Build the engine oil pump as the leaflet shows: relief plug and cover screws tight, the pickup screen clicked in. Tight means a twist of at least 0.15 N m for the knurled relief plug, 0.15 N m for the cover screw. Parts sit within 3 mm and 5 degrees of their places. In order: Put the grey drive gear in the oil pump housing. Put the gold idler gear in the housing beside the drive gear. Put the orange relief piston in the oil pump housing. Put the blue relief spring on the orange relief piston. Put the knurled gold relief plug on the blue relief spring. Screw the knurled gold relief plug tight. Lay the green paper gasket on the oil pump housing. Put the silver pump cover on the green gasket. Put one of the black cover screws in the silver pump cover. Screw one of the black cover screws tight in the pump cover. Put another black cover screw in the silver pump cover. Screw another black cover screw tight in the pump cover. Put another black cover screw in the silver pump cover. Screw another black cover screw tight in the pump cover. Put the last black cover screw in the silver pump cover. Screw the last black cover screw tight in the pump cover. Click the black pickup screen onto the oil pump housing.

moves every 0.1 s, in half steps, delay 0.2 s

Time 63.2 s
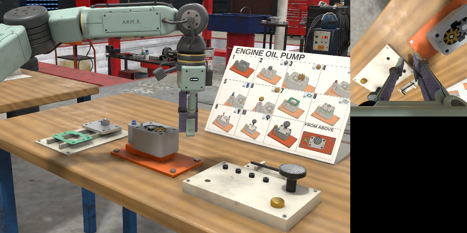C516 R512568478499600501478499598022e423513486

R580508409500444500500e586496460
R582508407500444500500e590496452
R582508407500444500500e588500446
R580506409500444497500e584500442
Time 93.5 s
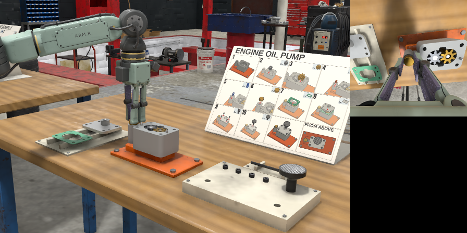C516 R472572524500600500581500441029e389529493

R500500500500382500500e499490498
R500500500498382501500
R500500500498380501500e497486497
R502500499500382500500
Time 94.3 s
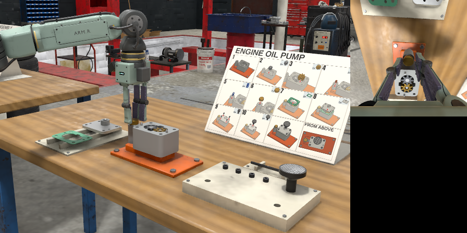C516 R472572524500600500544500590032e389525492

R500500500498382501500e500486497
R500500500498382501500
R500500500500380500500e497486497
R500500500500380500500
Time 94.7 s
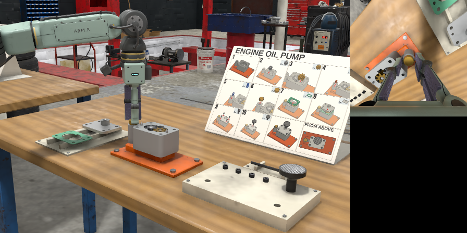C516 R472572524500600500461500592032e389523491

R500500500500382500500e499482496
R501500502498382501500
R500498500498380501500e502480496
R500500500500382500500
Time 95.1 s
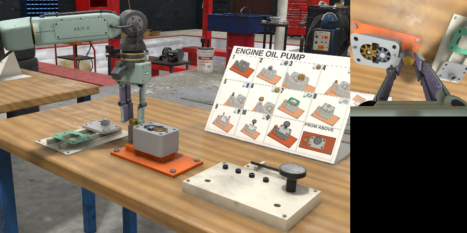C516 R472572524500600500404500529032e389519491

R498500501500382500500e498478494
R498500501500382500500
R500498500500384500500e502476493
R500500500498382501500
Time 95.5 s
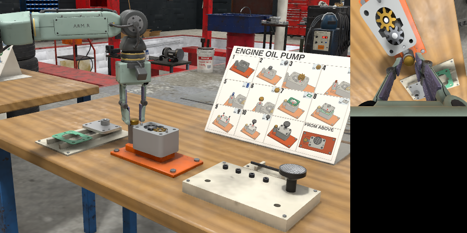C516 R472572524500600500416500446032e389515490

R500500500498380501500e504476492
R500500500500390500500
R500498500500432500500
R498500501500474500500
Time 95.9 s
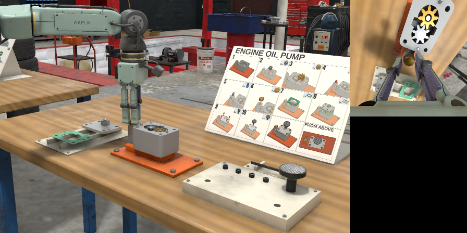C516 R472572524500600500485500401032e389510488

hold
hold
R502500499500544500479
R502500499500586500500e499514506
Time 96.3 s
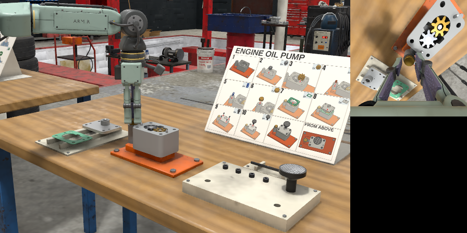C516 R472572524500600500496500400032e389510488

R500502500500604500500
R500500500502606499500e497518505
R500500500502606499500
R500500500500604500500e498516504
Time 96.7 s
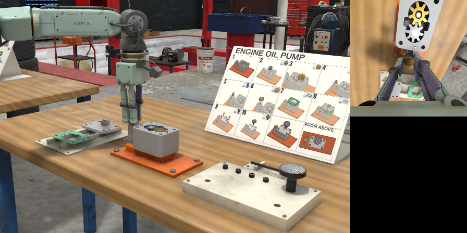C516 R472572524500600500432500426024e389514489

R501500502500606500500
R500500503502608499500e498516504
R500500503500606497500
R501500502502606499500e497514503
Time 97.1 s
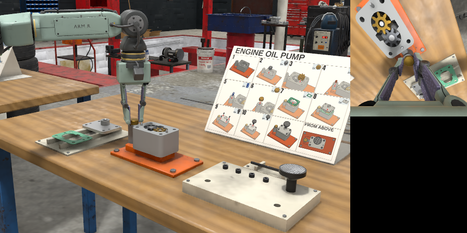C516 R472572523500600500400500495024e389518490

R501500502500608497500
R501500502500606497500e497514503
R500500503500608497500
R501500502500606497500e497512503
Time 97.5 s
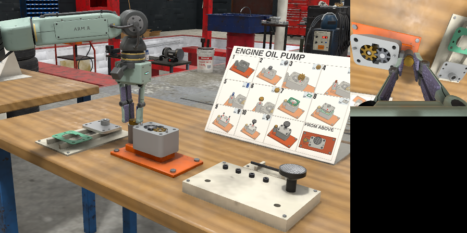C516 R472572523499600500425500566024e389521491

R501500502500590497500
R501500502499578498500
R501500502500570500500e504508502
R501500502499570498500
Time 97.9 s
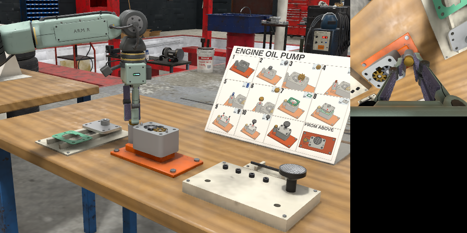C516 R472572523500600500483500599024e389524492

R501500502499568498500
R501500502502568499500e501504502
R501500502502570499500
R501500502499568498500
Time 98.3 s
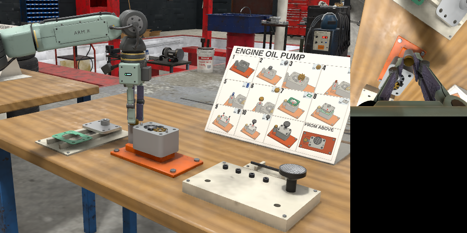C516 R472573524500600500533500594024e389525492

R501500502499568498500e500502500
R500500500502566499500
R500500500502552499500
R500500500500536500500
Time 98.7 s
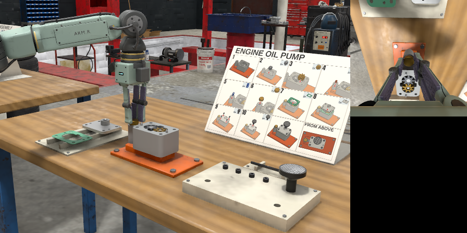C516 R472573524500600500574500568024e389526492

R500500500500490500500
hold
hold
hold
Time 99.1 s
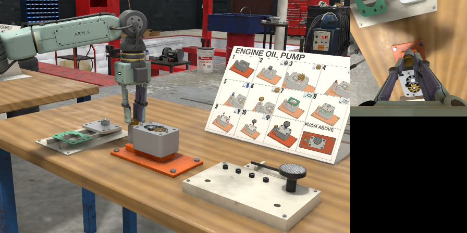C516 R472573524500600500577500564024e389527492

hold
R500500500500498500510
R500500500500498500508
hold
hold
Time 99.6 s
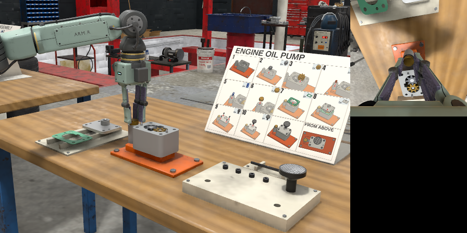C516 R472573524500600500576500564030e389527492

hold
hold
R498480501500500500540
R491462502500500500540e496476495
R460464514500496500540e470476491
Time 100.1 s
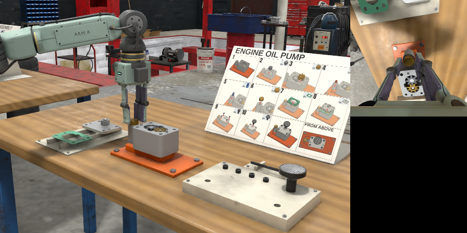C516 R472571524500600500576500565033e389527492

R425484528500494500540
R398506537500492500540
R391520537500490500532
R389526538500490500500e417514477
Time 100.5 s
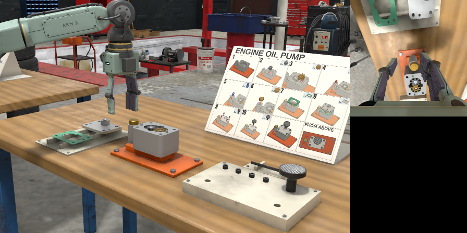C516 R458567529500600500574500568064e379525490

R391526540500490500500
R394528537500490500500
R406532533500492500500
R436536523501494502500e466518487
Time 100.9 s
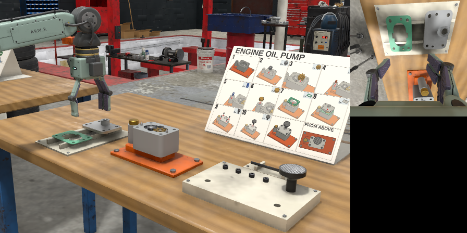C516 R435573537501600500568499573088e362529485

R466538512e481514492
R490526503e492506496
R497512500498500501500
hold
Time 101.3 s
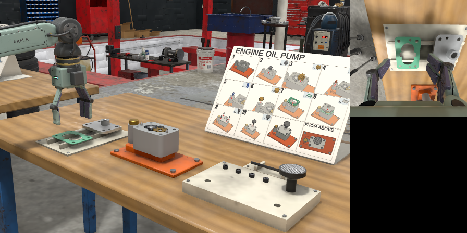C516 R426580540500600501566500575088e357532483

R501500502500500500500
hold
hold
hold
hold
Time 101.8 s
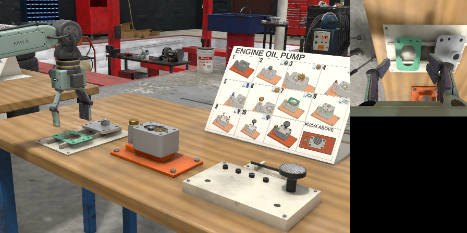C516 R426580540500600500566500575088e357532483

hold
R497512500
R494526502
R493540504
R494546502
R496538501
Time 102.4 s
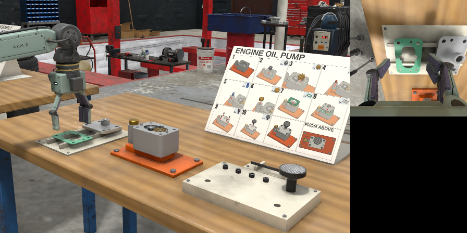C516 R425585541500600500566500575087e356535483

R498526501
R500514500
R500506500
hold
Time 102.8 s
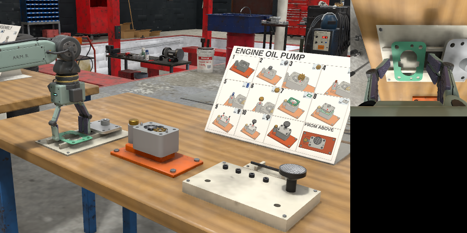C516 R424591541500600500566500575088e356539483

hold
hold
R500500500500500500484
hold
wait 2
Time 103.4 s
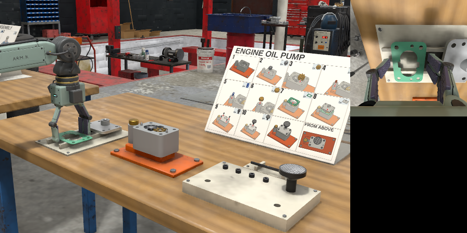C516 R424591541500600500566500575086e356539483

hold
hold
R500500500500500500495
hold
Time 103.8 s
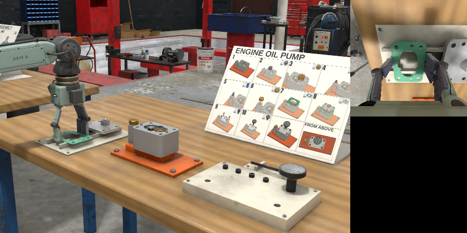C516 R424591541500600500566500575075e356539483

hold
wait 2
R500478500500498500500
R504452499500494500500e502470499
R516426492500476500500e514452504
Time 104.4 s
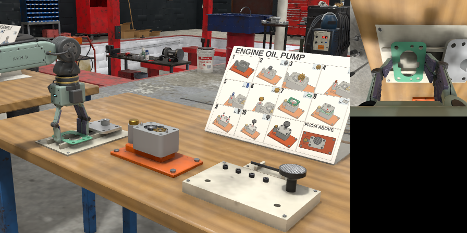C516 R424591541500600500566500575075e356538483

R533418483500454500500
R549438475498434501500
R560462472498420501500e533472512
R561480471500414500500e533476512
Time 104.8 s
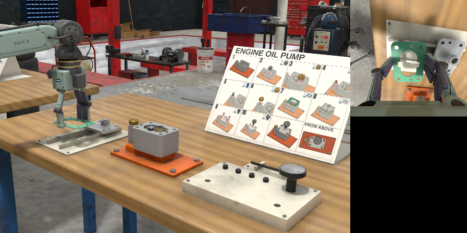C516 R429576538500600501546499589075e360529484

R564482468500410500500e536478512
R564482468499410498500e539480512
R563482469499410498500e536478509
R562482468500410500500e538476508
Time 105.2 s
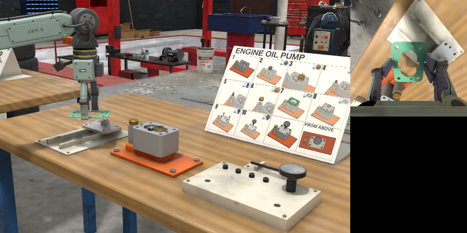C516 R443571532500600500485499599075e367524486

R564482468500410500500e543474509
R563482469499410498500e545474507
R563482469499408498500e545472505
R563482469500410500500e547472503
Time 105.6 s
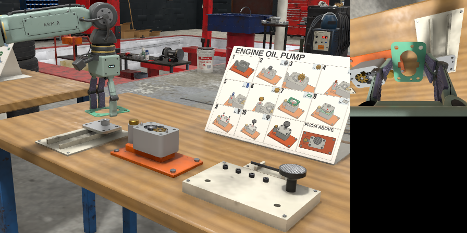C516 R456567525500600501427500569075e376519488

R564482468500410500500e551470502
R564482468500410500500e552472501
R563482469499412498500e550472498
R561482471499412498500e550470495
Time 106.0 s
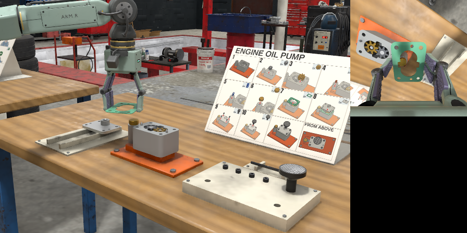C516 R470564518500600500400500509075e387512488

R562486468500410500500
R558506470500416500500
R551530474500428500500e540522508
R533548483500454500500e524538514
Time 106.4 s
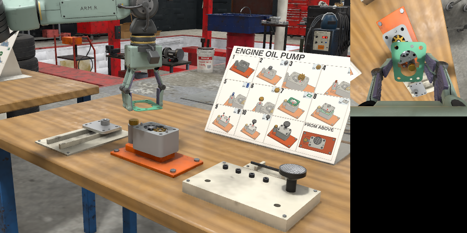C516 R483560512500600500415500447075e397508488

R515552493500480500500e506532511
R502532499499494498500
R500514500500498500500
hold
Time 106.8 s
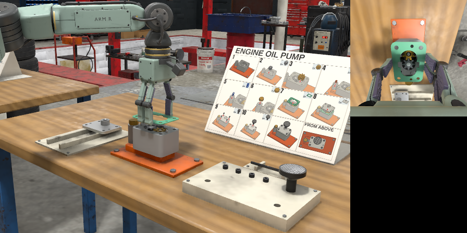C516 R489570509500600500433500425075e401514490

hold
hold
R498500501
R498506501
R500510500
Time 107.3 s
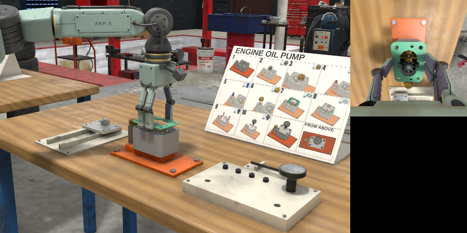C516 R489571509500600500434500425075e401514490

R500510500
R500510500
R500510500
R500510500
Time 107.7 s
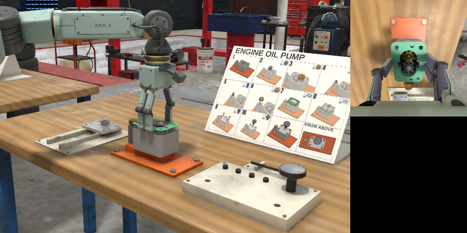C516 R489572509500600500434500425075e401515490

R500512500
R500510500
R500500500
hold
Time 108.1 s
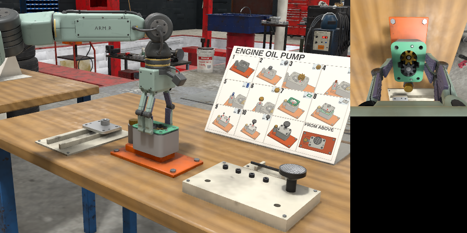C516 R489574509500600500434500425075e401516490

hold
hold
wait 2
R500500500500500500510
R500500500500500500509
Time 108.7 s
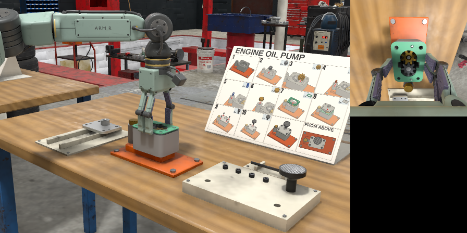C516 R489574509500600500434500425075e400516490

hold
hold
hold
hold
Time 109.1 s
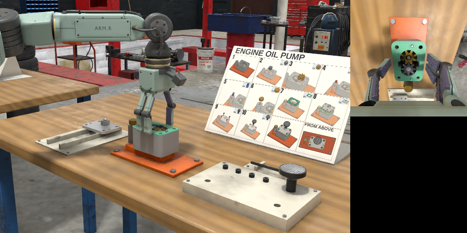C516 R489574509500600500434500425084e400516490

R498482501500500500504
R495464507
R477462529
R455474555
R437492575e460500499
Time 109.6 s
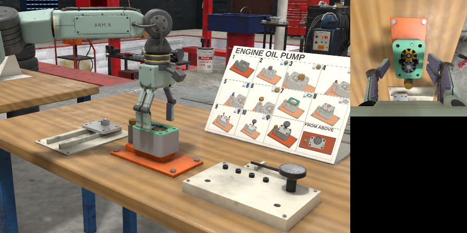C516 R488569510500600500434500425088e399514490

R429506584e455506498
R426514586e459514500
R426516586500500500500e467514501
R427514588
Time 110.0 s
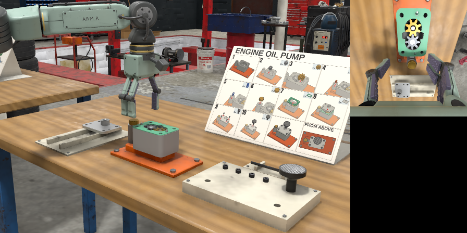C516 R474568526500600500434500425088e391515490

R426514589
R426514586
R427516585e494514502
R435518579e501514502
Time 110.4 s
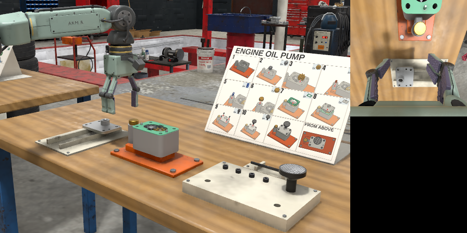C516 R458571545500600499434500425088e387520491

R442522571e508516504
R463530546
R482534522
R495524507
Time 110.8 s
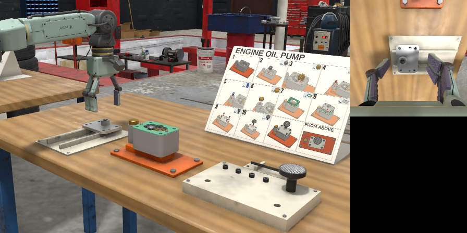C516 R445575561500600499434500425088e388523491

hold
hold
hold
hold
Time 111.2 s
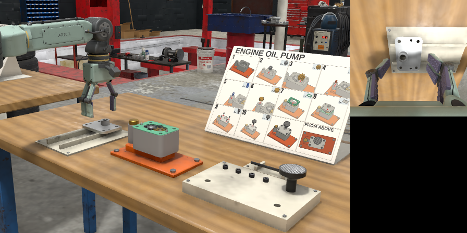C516 R443579562500600500434500425088e388525492

hold
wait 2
R500514500
R500528500
R500542500
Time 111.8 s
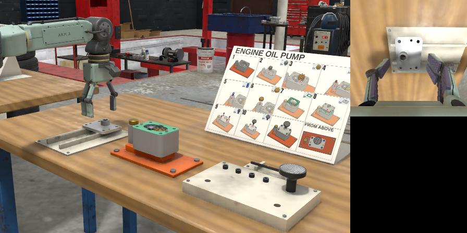C516 R443580562500600500434500425088e388525492

R502544499
R502540499
R500526500
R500514500
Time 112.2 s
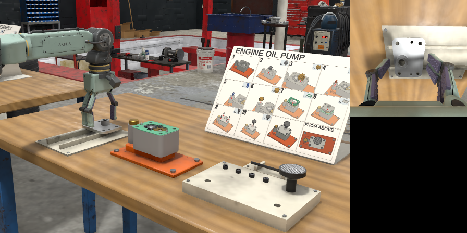C516 R444588562500600500434500425088e387530492

R500506500
hold
hold
hold
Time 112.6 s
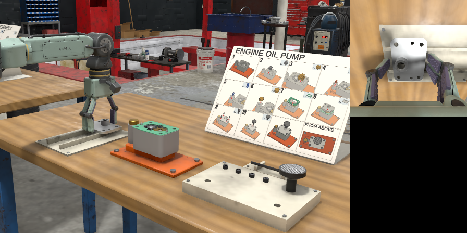C516 R444590562500600500434500425088e386531492

R500500500500500500479
Re499494498
hold
hold
hold
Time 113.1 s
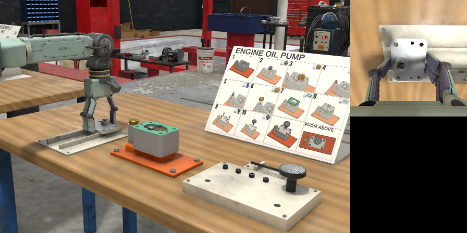C516 R444590562500600500434500425076e386530492

hold
hold
hold
hold
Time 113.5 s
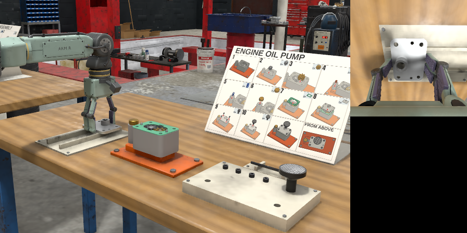C516 R444590562500600500434500425076e386530492

hold
R502478499
R505454496
R516426482
R531414462e500452490
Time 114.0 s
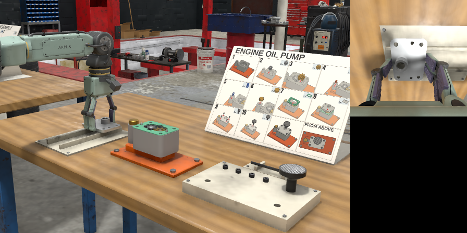C516 R444586562500600500434500425075e387528492

R553424439e501448489
R568444419
R573460412
R578464408499500498500e511474494
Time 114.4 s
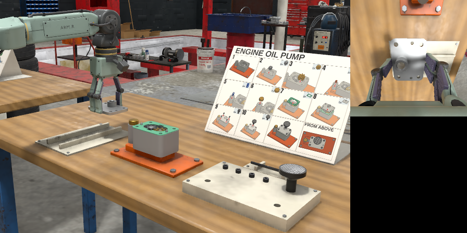C516 R454571550500600501434500425075e387519490

R578466408e522472495
R579466407e529472494
R578466408e535476495
R576470410e540480496
